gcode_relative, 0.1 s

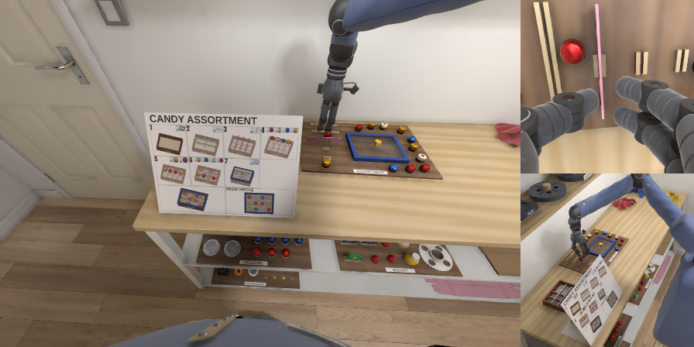R 829 -165 90, -10 1 -99, -99 7 10, 14, tips 0 -19 177, 15 17 178, -15 17 178. Base. Camera 135 5 554, 66 8 -74, 11 -99 0

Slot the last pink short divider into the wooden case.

G91 G1 X0.6 Y-2.4 Z-5.2 A0.0 B0.1 C1.6 S14.0
